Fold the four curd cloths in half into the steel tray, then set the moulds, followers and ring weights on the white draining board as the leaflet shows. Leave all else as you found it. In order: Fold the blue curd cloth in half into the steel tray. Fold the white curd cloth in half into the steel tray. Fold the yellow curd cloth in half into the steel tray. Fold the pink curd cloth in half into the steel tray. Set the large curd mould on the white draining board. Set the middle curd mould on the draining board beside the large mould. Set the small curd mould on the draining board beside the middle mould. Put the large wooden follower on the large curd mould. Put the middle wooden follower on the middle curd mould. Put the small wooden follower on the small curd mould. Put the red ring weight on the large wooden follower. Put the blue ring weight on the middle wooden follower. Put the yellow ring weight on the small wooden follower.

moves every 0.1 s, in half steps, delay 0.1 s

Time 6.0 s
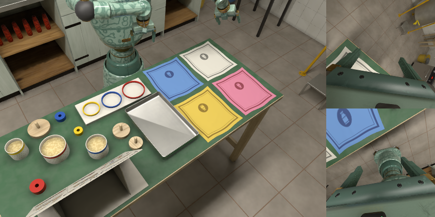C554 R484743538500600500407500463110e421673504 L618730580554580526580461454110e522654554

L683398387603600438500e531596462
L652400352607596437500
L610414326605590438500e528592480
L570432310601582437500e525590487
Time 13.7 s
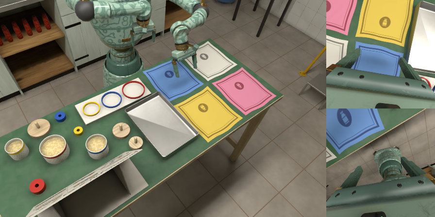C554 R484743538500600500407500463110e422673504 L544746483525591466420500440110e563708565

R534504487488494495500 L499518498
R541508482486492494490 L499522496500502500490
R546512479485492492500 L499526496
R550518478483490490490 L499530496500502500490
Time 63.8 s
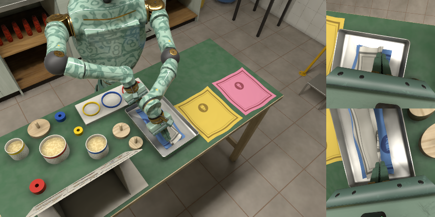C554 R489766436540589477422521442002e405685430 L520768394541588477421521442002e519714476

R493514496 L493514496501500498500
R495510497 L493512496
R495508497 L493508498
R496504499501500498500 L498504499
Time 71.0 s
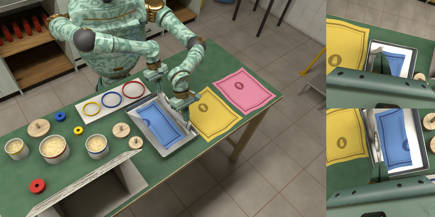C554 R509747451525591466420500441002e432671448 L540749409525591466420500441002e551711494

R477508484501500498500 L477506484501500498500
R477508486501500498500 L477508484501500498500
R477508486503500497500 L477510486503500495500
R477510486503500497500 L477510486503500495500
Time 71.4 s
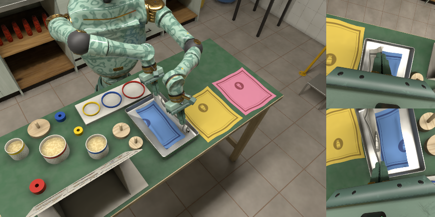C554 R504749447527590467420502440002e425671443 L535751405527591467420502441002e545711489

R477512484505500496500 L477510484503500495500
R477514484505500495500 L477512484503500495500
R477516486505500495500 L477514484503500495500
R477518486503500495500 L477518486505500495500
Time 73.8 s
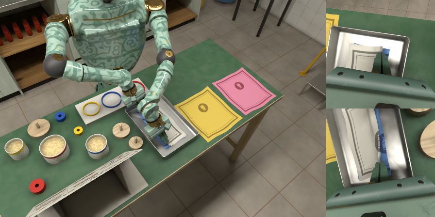C554 R488770435541588478422522442002e403689429 L519772393541588478422522442002e514715475

hold
hold
R501496502500502500514 L502496501499500498514
R501494502500502500530 L502496499499500498530
R500494500 L500494500
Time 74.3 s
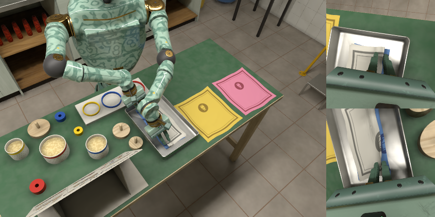C554 R488769435541588478421522442032e403688429 L519771393542588478422523442032e514715475

R498494501500500500516 L498494501500500500516
R496490501 L496490501
R495486504 L495486504
R495480505 L495480505
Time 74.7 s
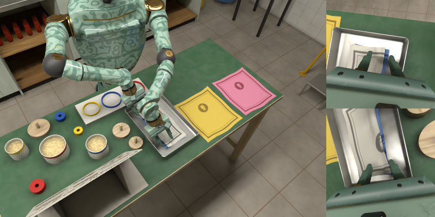C554 R488768435541588478421522443048e403688429 L519770393542588478422523442048e514715475

R496476507499500502500 L496476507499500502500
R496470509497500503500 L496470509497500505500
R499466511497500503500 L499464513497502505500
R503464510497500505500 L503464510497500505500
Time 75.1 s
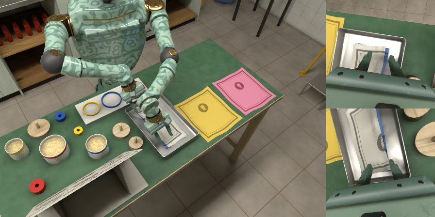C554 R487762437540589476421520442048e402682430 L518764395540589476421520442048e520713476

R506468507496500507500 L506468507495500505500
R514470505494500508500 L512470505495500505500
R522472504494500508500 L520472505496500507500e534484511
R530472502494500508500 L530472504494500508500
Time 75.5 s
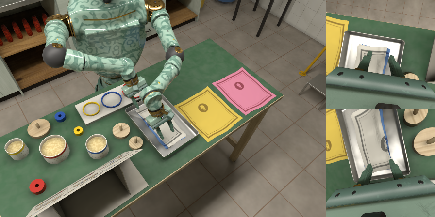C554 R489756438536590474420515442048e405678432 L520758396537589474420515441048e524712478

R539474500496500507500 L538474504494500508500
R548478499496500507500 L546476502494500508500
R553480498493500506500 L551480498496500507500
R557484495493500506500 L555484497496500507500
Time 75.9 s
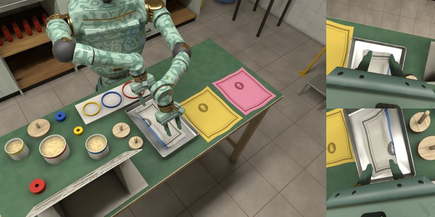C554 R497751438530591471419508441048e414674436 L528753396531590470420508441048e533710481

R560486494493500506500 L557486497496500507500
R558492492495500505500 L557492497495500505500
R554494491495500504500 L552494494495500504500
R545496492497500503500 L544496494497500503500
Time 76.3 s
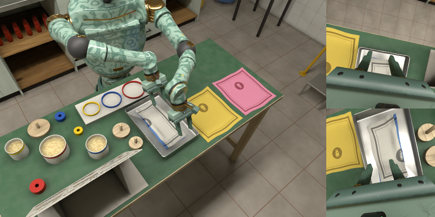C554 R511749436526591467419502441048e429675444 L542751395527591467420502441048e539709484

R538496494 L534496495497500503500
R522498496498500501500 L522498498
hold
hold
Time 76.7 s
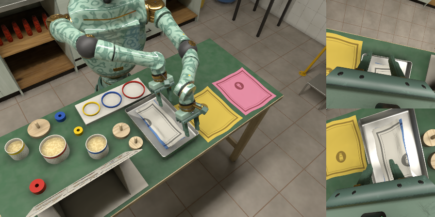C554 R516749435525591466419500441048e434677447 L547751394525591466420500441048e540708485

hold
hold
hold
B499505500
L498498501 B497514500
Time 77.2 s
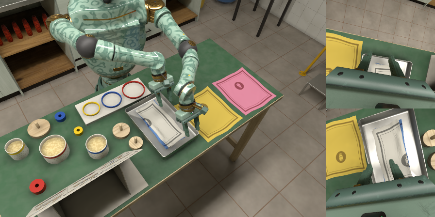C554 R516749435525591466419500441048e434677447 L547751394525590466420500441048e540709485

B494524499
B492533499
B491540499
B490546499
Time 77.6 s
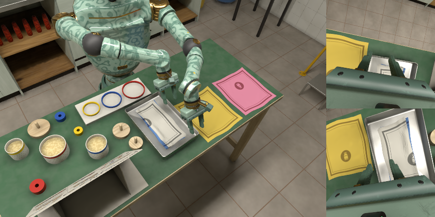C554 R525749441525591466419500441048e445677454 L555751401526590466419500441048e551708492

B489549498
B488551498
B488549499
B489545499
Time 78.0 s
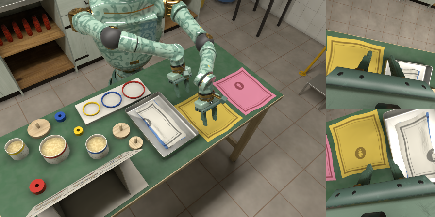C554 R540749451525591466419500442048e457677464 L570751411525590466419500441048e564708501

B491539499
B493532499
B495523500
B497513500
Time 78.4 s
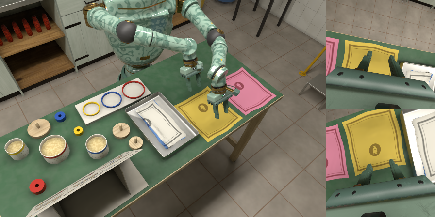C554 R554749461525591465419500442048e471677473 L584751420525590465419500441048e578708511

hold
hold
hold
hold
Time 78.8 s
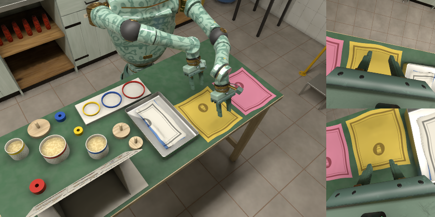C554 R557749463525591466419500442048e474677475 L586751422525590466419500441048e581709512

hold
R500506500 L500506500
R500514500 L500514500
R502524499 L502524501
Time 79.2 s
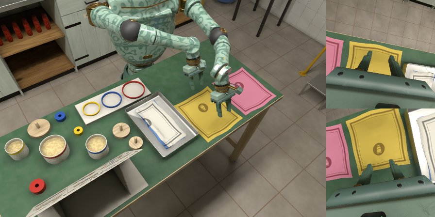C554 R557750463525591466419500442048e474678475 L587752422525590466419500441048e580709512

R502528499 L504528501
R504534499500498500500 L506534500500498500500
R504538499 L504538499
R502542499500498500500 L504540501
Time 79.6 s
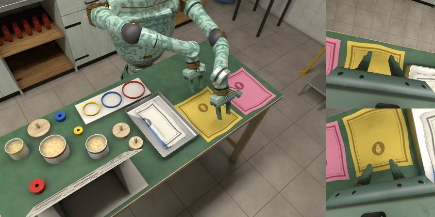C554 R557756462525591466419500441048e476683475 L588759422526591466419500441048e580712513

R502542499 L506540500
R504540499 L506542500
R504538499 L504540499
R502536501500498500500 L504536501500498500500
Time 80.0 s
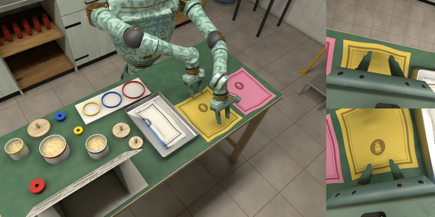C554 R558764462525591466419500441048e477687475 L589766422525591466419500441048e579715513

R502530499 L504530501
R502524499 L504524501
R502518499 L502518499
R500510500 L500510500
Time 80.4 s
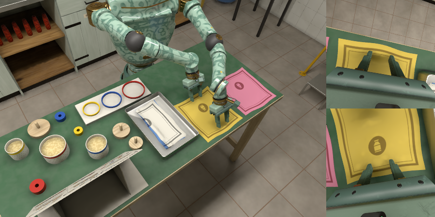C554 R559771461525591466420500440048e479692476 L590773422526591466420500440048e577718512

hold
hold
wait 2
R501500502 L501500502
R501502502 L501502502
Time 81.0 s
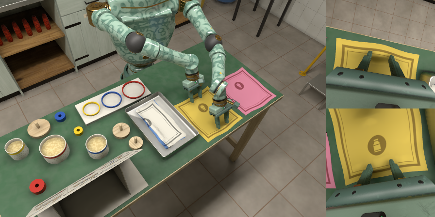C554 R559772461525591466420500440048e479693476 L590775422526591466420501440048e576719512

R499504502 L498504501
R498504501 L498504501
R498504501 L498504501
R500504500 L501502502
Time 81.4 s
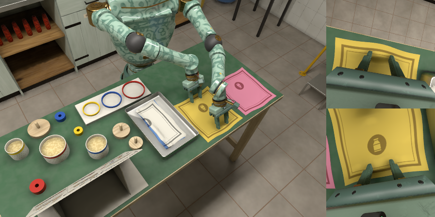C554 R559773461525591466420500440048e479694476 L590776422526591466420500440048e576719512

R501504502
R501504502 L500502500
L500504500
hold
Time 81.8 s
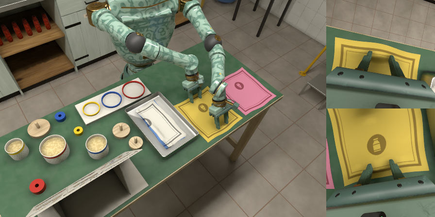C554 R559774461525591466420500440048e479694476 L590776422526590466420501440048e576719512

L500504500501500502500
hold
hold
R501504502500498500490 L500504500498500501490
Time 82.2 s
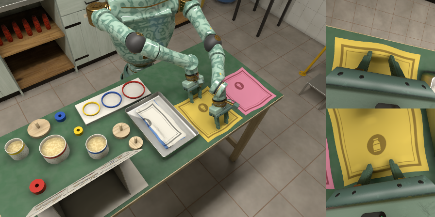C554 R559774461525591466420500440048e479694476 L590776422526591466420501440048e576719512

hold
hold
L498502501501500502500
R498504501501500502490 L498504501501500502490
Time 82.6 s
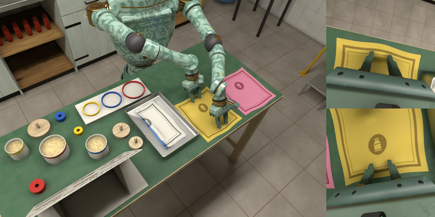C554 R559774462526590466420500440039e479694476 L590776422526590466420500440038e576719512

L500504500501500502490
R498504499500500500492 L498504499501500502492
hold
R498504499501500502490 L496502499500500500490
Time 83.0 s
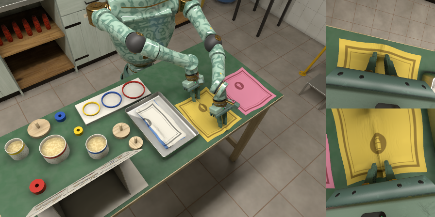C554 R559774462526590466420500439022e479694476 L590776422526591467420501440022e576719512

R499504498501502502490 L496502499498500501490
R500504500500502500494 L499504498498500501494
R500504500500500500494 L499504498501500502494
L498504499501500502494
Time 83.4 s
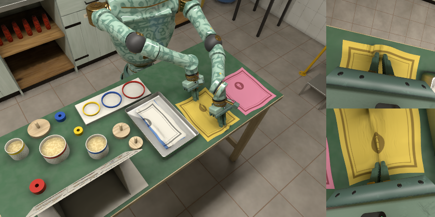C554 R559774461526590466420500440004e479694476 L590776422526590466420500440004e576719512

hold
hold
hold
hold
L500504500
hold
hold
hold
hold
hold
hold
L500506500
hold
L500504500
hold
hold
hold
hold
hold
hold
hold
L500506500
hold
L500504500
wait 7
L500506500
hold
L500504500
hold
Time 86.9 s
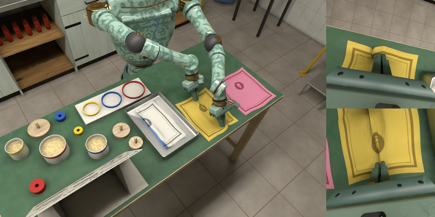C554 R559774461526591466420500440004e479694476 L590776422525591466420500440003e576719512

hold
hold
hold
hold
L500506500
hold
L500504500
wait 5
L500506500
hold
hold
R500500500 L500500500
hold
R500500500500500500495
hold
R501500502500500500514 L500500500500500500513
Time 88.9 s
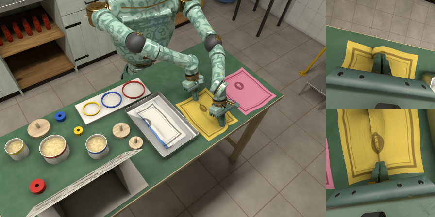C554 R559774461525591466420500440002e479694476 L590776422525591466420500440003e576719512

hold
hold
R500500500
R500500500500500500511 L500500500500500500512
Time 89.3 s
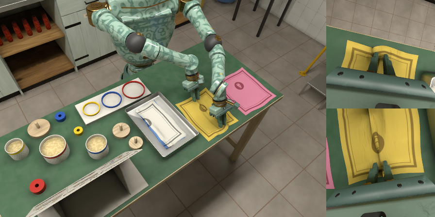C554 R559774461525591466420500440016e479694476 L590776422525591466420500440016e576719512

hold
R500500500500500500511 L501500502500500500511
hold
hold
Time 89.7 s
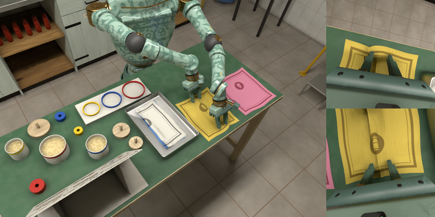C554 R559774461525591466420500440038e479694476 L590776422525591466420500440038e576719512

hold
R500500500500500500510 L500500500500500500510
hold
hold
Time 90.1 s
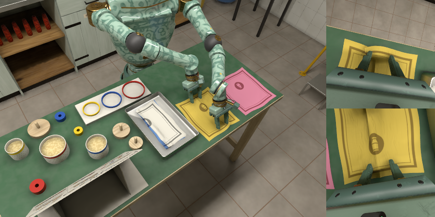C554 R559774461525591466420500440048e479694476 L590776422525591466420500440048e576719512

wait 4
R500502500
hold
hold
L499494502
L499490504
L500480506499500498500
L502474506499500498528
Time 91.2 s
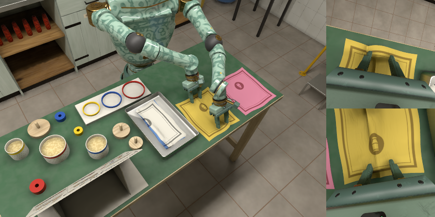C554 R559774461525591466420500440047e479694476 L590775422525591466420500440048e577719513

L506476507
L508482508502500499500
L508490506
L510496506
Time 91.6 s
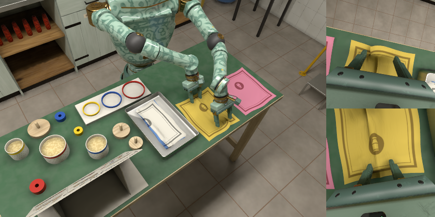C554 R559774461525591466420500440048e479694476 L591770423526591467420501440076e579718514

L507498504
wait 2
L500500500
hold
L500506500
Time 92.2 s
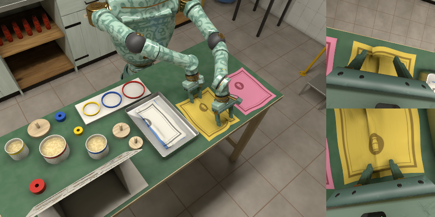C554 R559774461525591466420500440048e479694476 L592770424526591467420501440076e580718514

L499510498
L501516498
L501518498
L501518498
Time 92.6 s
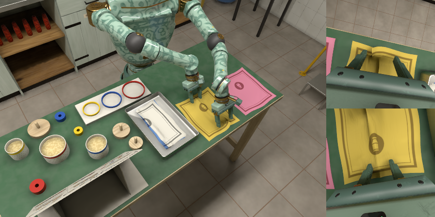C554 R559774461525591466420500440048e479694476 L592772424526591467420501440076e579718514

L501514498
hold
hold
hold
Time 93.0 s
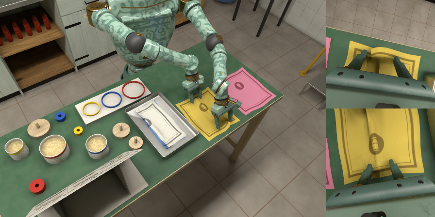C554 R559774461525591466420500440048e479694476 L592775423526591467420501440076e578719513

L500500500
R500504500 L500504500
L498506501
L498508501
R500506500 L500506500
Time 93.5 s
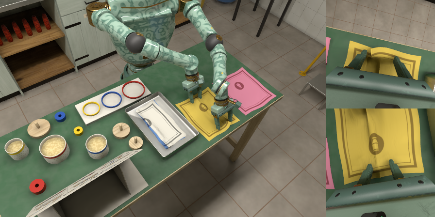C554 R559774461526591466420500440048e479694476 L592776423526591467420501440076e578719513

L501508502
hold
hold
hold
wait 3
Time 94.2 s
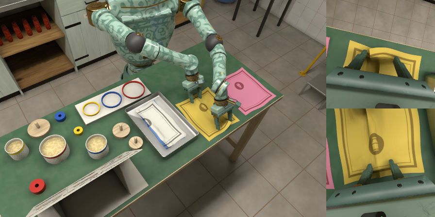C554 R559774461526590466420500440047e479694476 L592776423527590466420501440076e578720513

R500506500501500502505 L500508500501502502511
hold
L502506501
R501506502500500500500
R501506502500500500505 L502508501500500500511
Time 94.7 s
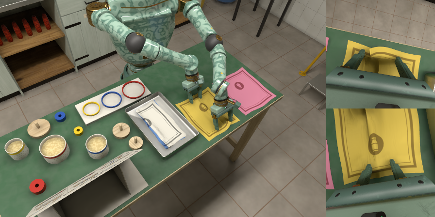C554 R559774461525591466420500440052e479694476 L592776423526590466420501441087e578720513

hold
hold
L505506503
R501506502501500502506 L505508503501498502513
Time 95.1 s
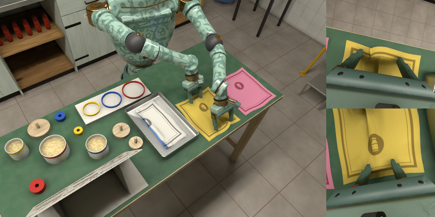C554 R559774461526590466420500440056e479694476 L592776423526590466419501441097e578720513

hold
hold
hold
L503506503
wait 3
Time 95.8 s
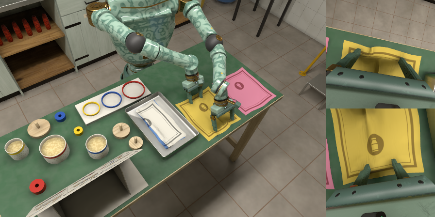C554 R559774461525591466420500440062e479694476 L592776423526590466420501440109e578720513

R502504501499500502500 L503506503499500502500
R502504501497500505500 L503504503497500505500
R502502501494500508500 L503504503498500507500
R500502500494500508500 L502504501496500507500
R502504501496500507500 L505506505
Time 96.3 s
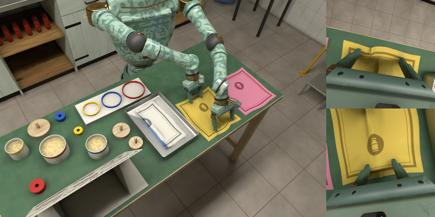C554 R559773461522590464420496440062e481694478 L592776423524590465420498441110e579720515

R505504505 L510506508
R508506506499500502500 L513508511
R508506506 L515508510
R510504508 L518506512
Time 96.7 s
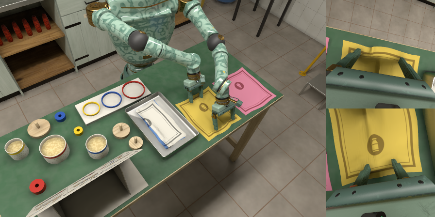C554 R559773462521590462420493440061e483694479 L593775424523590463419496441109e581721516

R510504508 L518506512
R510504508 L518506512
R508504508 L516506512
R508504508 L516506512
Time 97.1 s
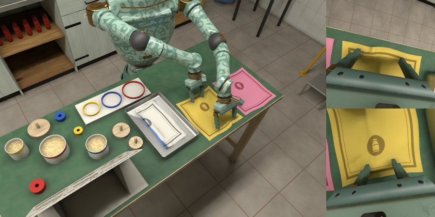C554 R561773463520590462420493440061e484694481 L596775426523590463419496441109e584721518

R508504508 L516506512
R508504508 L513506511
hold
hold
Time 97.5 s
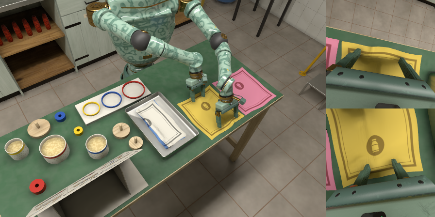C554 R562773463520590462420493440061e485695482 L598775427523590463419496441109e585721519

L505506503
hold
R501502504502498499500 L505500503501498502500
R501494504503498497500 L502488501502496501500
R502490506505496495496e485500483 L497482497504494499460
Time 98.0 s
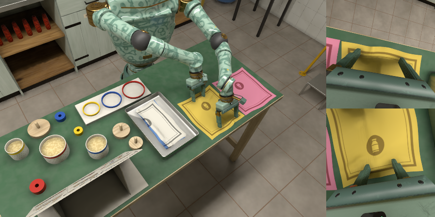C554 R562773464521590463420494440062e485695481 L598775427523590464420496440110e586721519

R504488505504496493500 L488482493505494495460
R501494504505496495500 L487492491505496495460
R502498501 L492498494503498497483
L497502497
